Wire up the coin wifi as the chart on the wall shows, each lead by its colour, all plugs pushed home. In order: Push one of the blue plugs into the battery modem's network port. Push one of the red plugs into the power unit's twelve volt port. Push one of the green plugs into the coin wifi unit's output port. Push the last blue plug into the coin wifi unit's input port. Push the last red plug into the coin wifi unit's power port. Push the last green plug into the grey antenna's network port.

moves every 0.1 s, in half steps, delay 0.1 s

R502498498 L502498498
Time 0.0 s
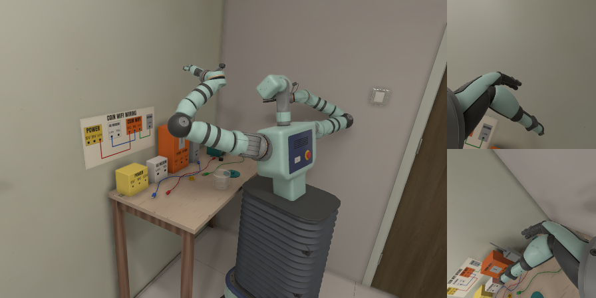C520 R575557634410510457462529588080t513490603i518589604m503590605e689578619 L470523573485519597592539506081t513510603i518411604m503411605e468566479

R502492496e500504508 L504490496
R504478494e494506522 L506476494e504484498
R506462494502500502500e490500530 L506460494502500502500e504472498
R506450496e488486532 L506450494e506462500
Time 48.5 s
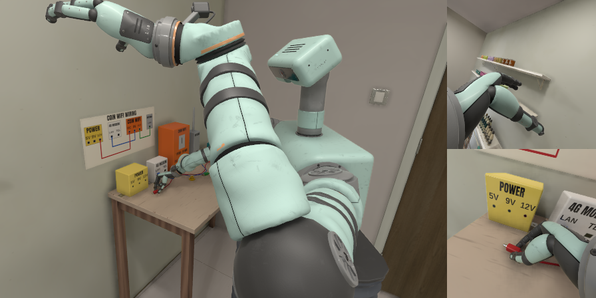C520 R434660524470585456417500556004t514527605i513550606m505537562e534593535 L454498352421519558560538570081t513510603i518411604m503411605e522543287

Rt500507497i501493497
Rt500512496i502488495m500500497
Rt500516494i502484493
Ri502485494
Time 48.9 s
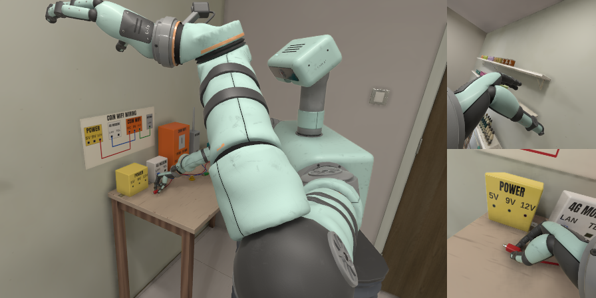C520 R434661524470585456417500556002t514528605i514548605m505537561e534593535 L454498352421519558560538570081t513510603i518411604m503411605e522543287

Rm500500497
hold
Rm500500497
R502496498
R502488496500504500500
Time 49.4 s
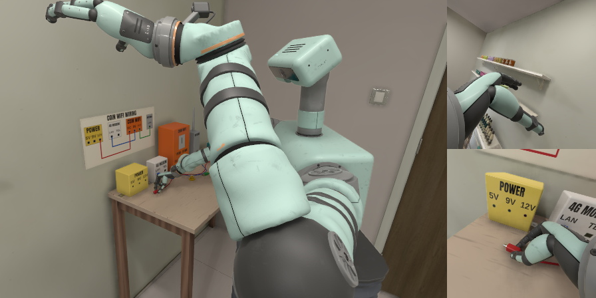C520 R434661524470585456417500556002t514528604i513548605m505537557e534594535 L454498352421519558560538570081t513510603i518411604m503411605e522543287

R504476494500512500500t501513496i502488495m500500498
R510472492500522500500t501508498i502492497m500500498
R512470492500530500500t501507498i501493498m500500498
R514472492500534500500e520528492
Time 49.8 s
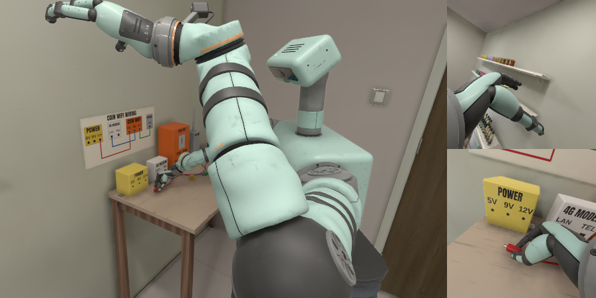C520 R435657523467585459423500563002t513528604i513549605m505537555e537596535 L454498352421519558560538570081t513510603i518411604m503411605e522543287

R514476492502536500500t501509497i501491497e514528490
R514478490500536500500t501510497i502490496m500501499
R514480490500536502500t501512497i502488496
R514482490500536500500t501513496i502487495
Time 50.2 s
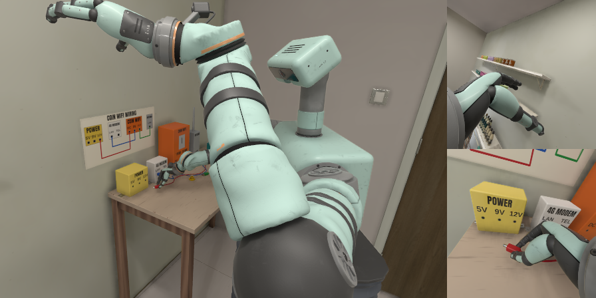C520 R437652521457585469443500582002t513528604i513549605m505537554e541602533 L454498352421519558560538570081t513510603i518411604m503411605e522543287

R514484488500536500500t501515495i502486495
R514484488502536500500i503485494
R512484488500534500500t502515495
R504486492500534500500
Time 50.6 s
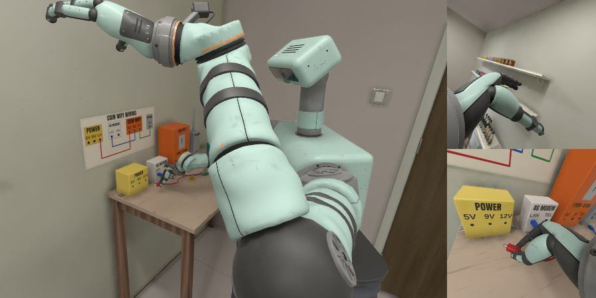C520 R440649520450585483468500595002t513529604i513549606m506538553e541610528 L454498352421519558560538570081t513510603i518411604m503411605e522543287

R496492496500536500500e466530460
R488496502502536500500e458528456
R484498504502536500500t501510497i500489496m500500499e458534444
R482500504500534500500t502512496i501488495e456536432
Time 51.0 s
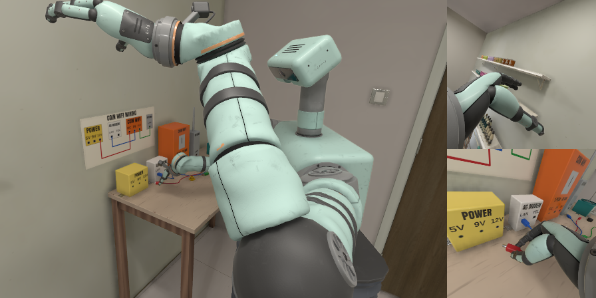C520 R439647520447584497494500600002t514529604i515549606m506538553e535617519 L454498352421519558560538570081t513510603i518411604m503411605e522543287

R482502506500534500500t502513495i501486494e454532428
R482504506500536500500t502515495i502485494e452524428
R482504506502536500500e448514430
R480502508502534500500e446502434
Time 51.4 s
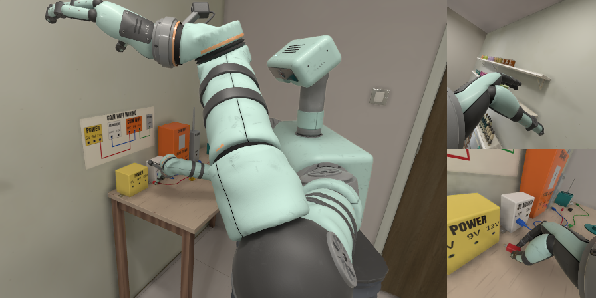C520 R434648521448585511521501598002t514528604i513549605m506538552e525624504 L454498352421519558560538570081t513510603i518411604m503411605e522543287

R478502508500532500500t502515495e444492442
R478502510500526500500e450484458
R482502510502516500500e462484474
R490500506502508500500
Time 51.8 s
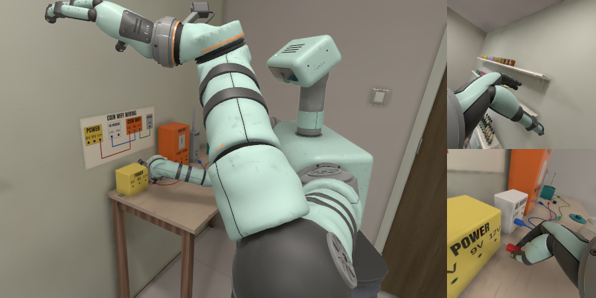C520 R430649524452585523544501590002t514529604i513549605m506538552e514623492 L454498352421519558560538570081t513510603i518411604m503411605e522543287

Rt502513496i502487496
Rt501508498i501492498
Rt501506498i501493498m500500501
hold
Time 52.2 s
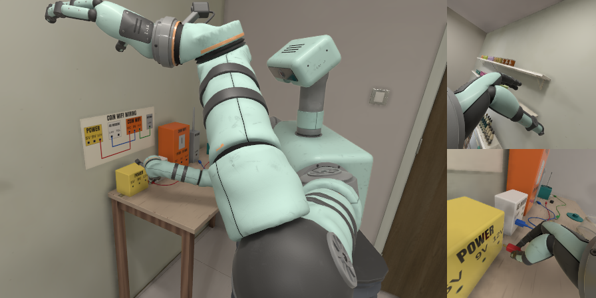C520 R428650524453585525547500588002t514529604i513549606m506538552e512622490 L454498352421519558560538570081t513510603i518411604m503411605e522543287

Rm500499501
Rm500499501
hold
hold
R498494504
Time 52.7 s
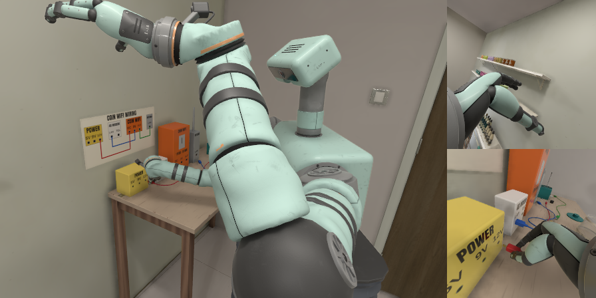C520 R428650524453585525547500588002t514528604i513549606m506537554e512622490 L454498352421519558560538570081t513510603i518411604m503411605e522543287

R492494506e490494496
R492496506e490494490
R494496504e492496492
R496496502
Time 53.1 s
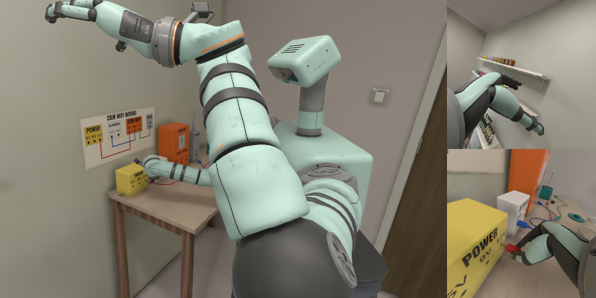C520 R426649525453585525547500588002t514528604i513549606m506537554e510621489 L454498352421519558560538570081t513510603i518411604m503411605e522543287

R496496502
R496496504
R498496504
Rt502509498i501491497
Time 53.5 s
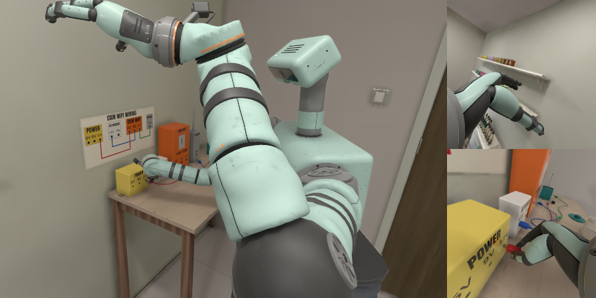C520 R425649526453585525547500588002t513528604i513549606m506537554e509620489 L454498352421519558560538570081t513510603i518411604m503411605e522543287

Rt503510497i502489496
Rt503511497i502488496m500501499
Rt503513496i502487495
R498498502t504519493i503481492
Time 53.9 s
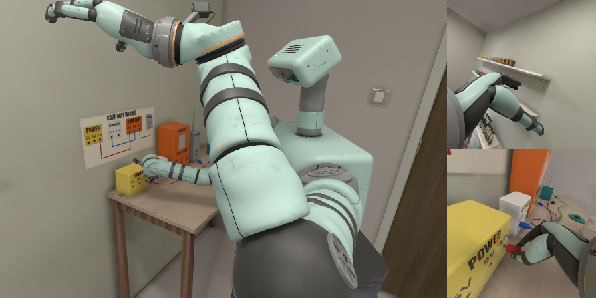C520 R425649526453585525547500588002t513528604i513549606m506538553e509620489 L454498352421519558560538570081t513510603i518411604m503411605e522543287

R494498500t505527487i506473485
R490496500t505528487i505472484
R486498500i503470483
R484500500t507526487i505471484
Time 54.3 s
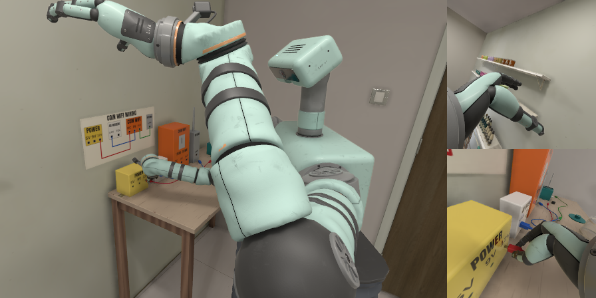C520 R425649526454585525547500588001t512530604i513549606m506538553e508619489 L455497352421519558560539570081t513510603i518411604m503411605e522543287

R484498500
R482498502t505527487
R480500504
R480502504
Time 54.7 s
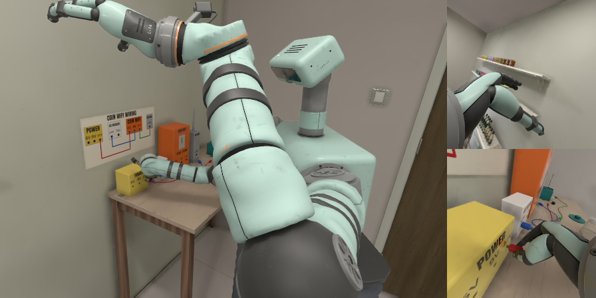C520 R423649526454585526547499588000t511532603i513551606m506538553e506618489 L455497352421519558560539570081t513510603i518411604m503411605e522543287

hold
R486502502
hold
hold
R482502500
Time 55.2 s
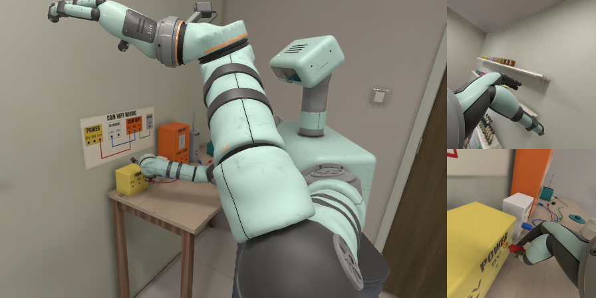C520 R423649526454585526548499588000t509533603i513552606m506538553e505617489 L455497352421519558560539570081t513510603i518411604m503411605e522543287

R480504498
R480504498
R478502500
hold
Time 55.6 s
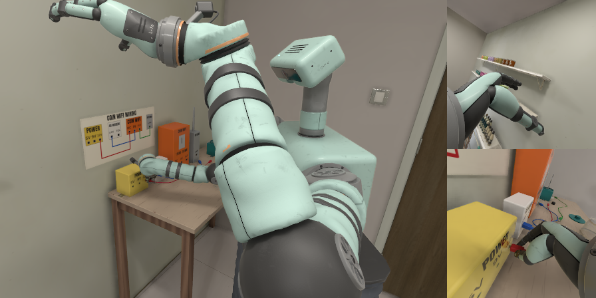C520 R422649526454585526548499588000t509534602i513553606m506538553e504617488 L456497352421519558560539570081t513510603i518411604m503411605e522543287

hold
hold
hold
R482500502
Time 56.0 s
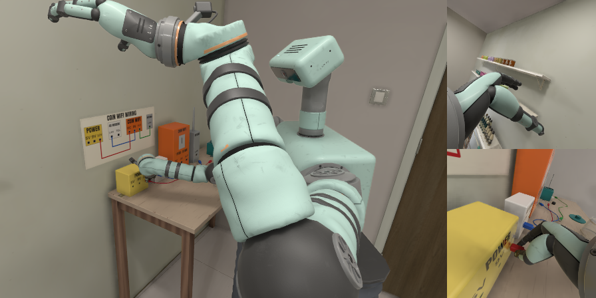C520 R422649526454585526548499588000t509534603i513553606m506538553e504616488 L455497352421519558560539570081t513510603i518411604m503411605e522543287

R480500502
R480500502
hold
R488500500
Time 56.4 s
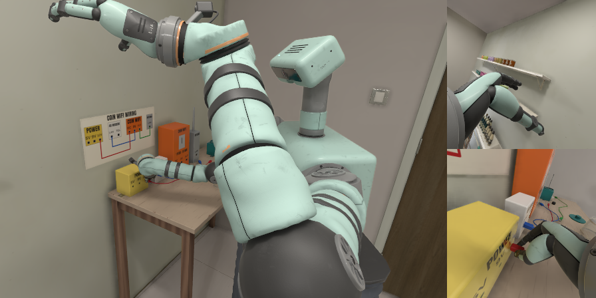C520 R421649526455585526548499588000t509534603i513553606m506538553e503616488 L456497352421519558560539570081t513510603i518411604m503411605e522543287

R498500498
R502500498
R504498498
hold
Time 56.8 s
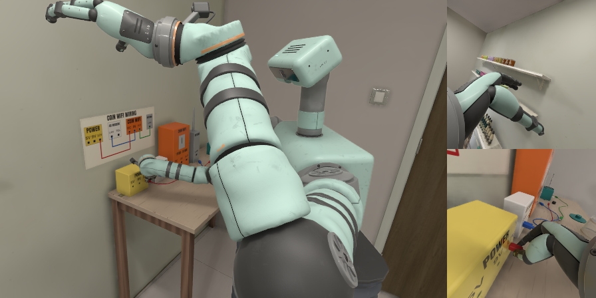C520 R422650526454585526548499588000t512534603i513553606m506538553e505618488 L454498352421519558560538570081t513510603i518411604m503411605e522543287

hold
hold
hold
hold
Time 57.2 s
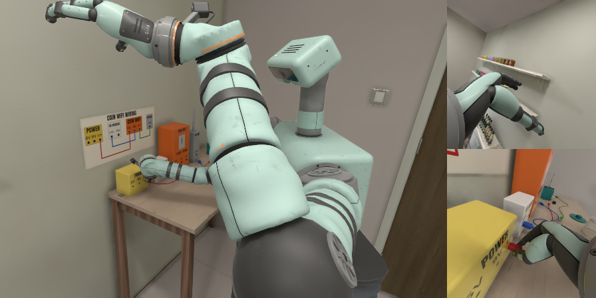C520 R423650526454585525547499588000t513533603i513552606m506538553e506618488 L454498352421519558560538570081t513510603i518411604m503411605e522543287

R500498500t502519491i505475489
Rt500507498i501491498
R502496500t500499500i500501500
R504494498t500499500i500501500
Rt500499500i500502500
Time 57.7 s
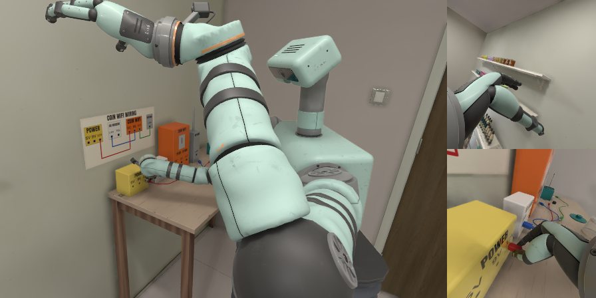C520 R423649526453585525547500588001t512532604i513553606m506538553e506618489 L454498352421519558560538570081t513510603i518411604m503411605e522543287

Rt500498500
Rt500494500i500504499m500500501
Rt500490500i500507498m500501503
Rt500490501i500505499m500499504
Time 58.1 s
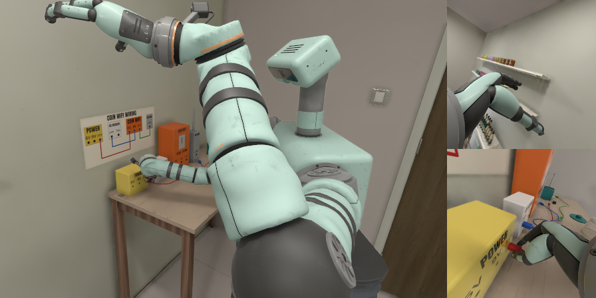C520 R423649526453585525547500588005t512529604i513556606m506538553e507619488 L454498352421519558560538570081t513510603i518411604m503411605e522543287

Ri500502500m500500505
R504496500m500500505
R514488498m500500504
R530478498500498502500m500499503
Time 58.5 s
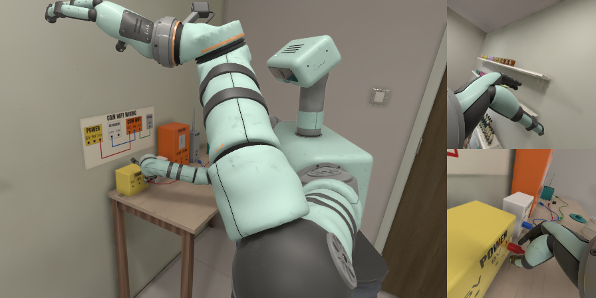C520 R423649526453585525547500588016t512520605i513560606m506538558e507619488 L454498352421519558560538570081t513510603i518411604m503411605e522543287

R554472512500492502500m500499503e550532518
R574470528498486502500e574538534
R584476544498478504500e592534552
R584482556500470506500e606522568
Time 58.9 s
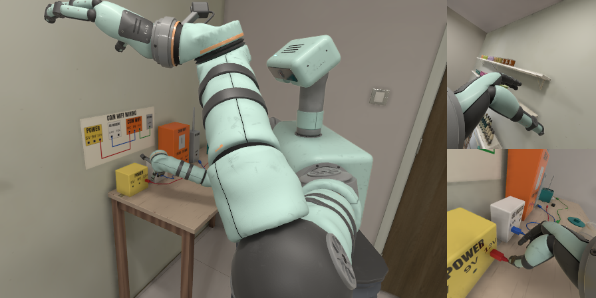C520 R434644528451584521541501591016t512519605i513560606m506537562e518626492 L454498352421519558560538570081t513510603i518411604m503411605e522543287

R576490560500466506500e610506577
R570494562500466506500e610490579
R566496560498466506500e608478576
R562496558498466506500e606464572
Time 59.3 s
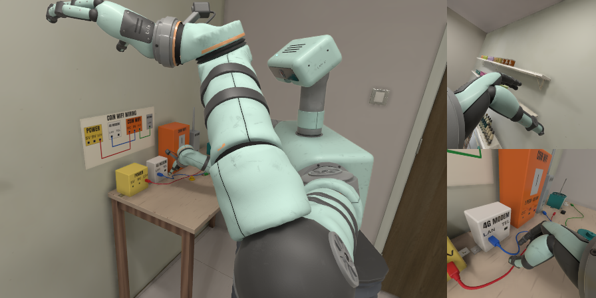C520 R450642541443582508518503598016t512519605i513560606m506537562e543628509 L455498352421519558560539570081t513510603i518411604m503411605e522543287

R558498558500466508500
R556500558500466508500
R556500556498466506500
R556502556498466506500
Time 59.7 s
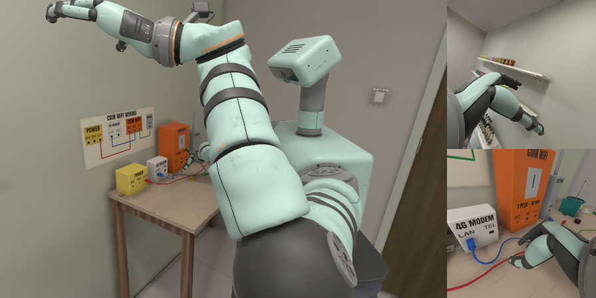C520 R463642553439579492491503600016t512519605i513560606m506537562e566618523 L454498352421519558560539570081t513510603i518411604m503411605e522543287

R554504558498466508500
R552504558498466508500
R548502552500470508500
R542502542500474506500
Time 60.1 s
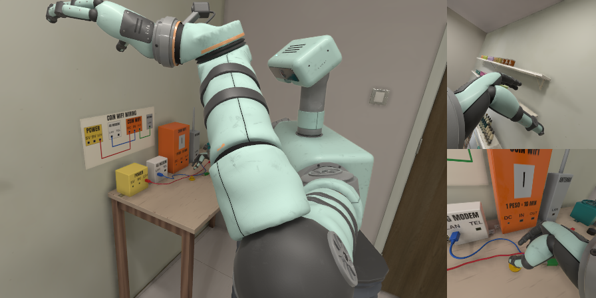C520 R475643565440576474465504594016t512519605i513560606m506537562e580602532 L454498352421519558560539570081t513510603i518411604m503411605e522543287

R538502540500478504500e498412536
R540502548500480504500e500472510
R542502550500480504500
R542504546500476506500
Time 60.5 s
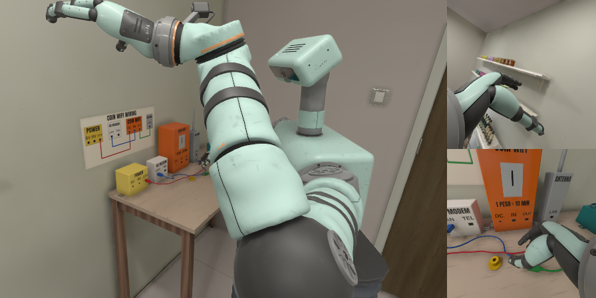C520 R484645576443574464449503586016t512519605i513560606m506537562e582587538 L454498352421519558560538570081t513510603i518411604m503411605e522543287

R550510550500474506500
R556514554500476506500
R546510542500482504500
R532508526500490502500
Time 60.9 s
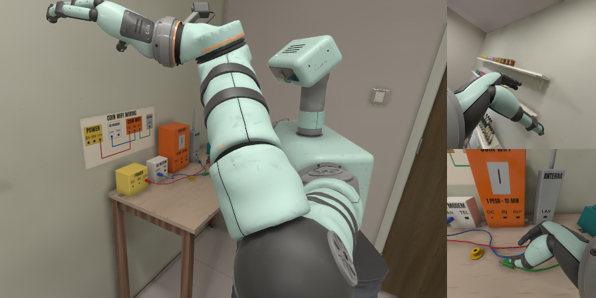C520 R495647587447571453434500575016t512519605i513560606m506537562e576601534 L454498352421519558560539570081t513510603i518411604m503411605e522543287

R518502512
hold
hold
hold
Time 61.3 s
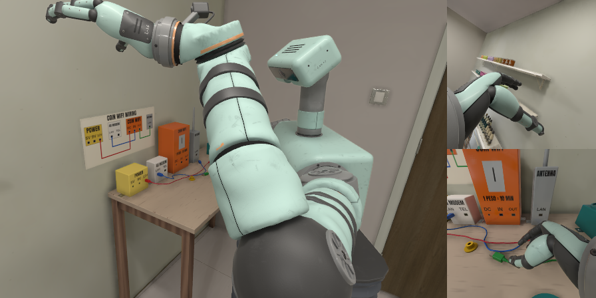C520 R499649591449570451431500572016t512519605i513560606m506537562e572602535 L454498353421519558560538570081t513510603i518411604m503411605e522543287

R494502492500502500500t500503500i500497500
R486510482500504500500t501505499i501495499
R476522472500506500500t500502500i500497500
R472530466500508500500
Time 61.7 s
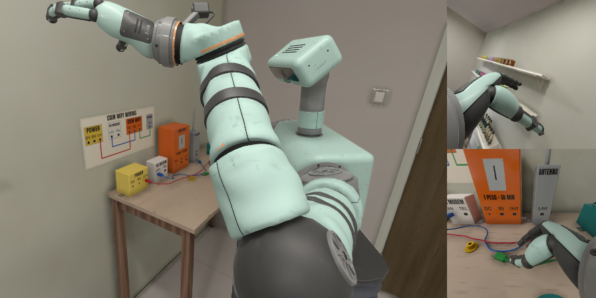C520 R497650589448570452432500573013t513521605i513558605m506537562e573603534 L454498353421519558560539570081t513510603i518411604m503411605e522543287

R476534472502506500500
R484534480
R492526488500502500500
R498516494
